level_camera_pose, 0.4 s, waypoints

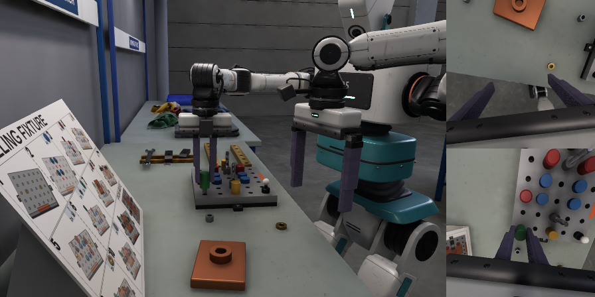R -43 294 853, 0 100 0, 99 0 13, 26. L 190 244 631, 0 100 0, -43 0 90, 128. Base. Camera 372, 0 25 97, 100 -2 0
R489573463500600500599500513026 L547561408500600500457500590128 B500500500

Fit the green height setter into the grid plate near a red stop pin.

R489575463500600500599500513001
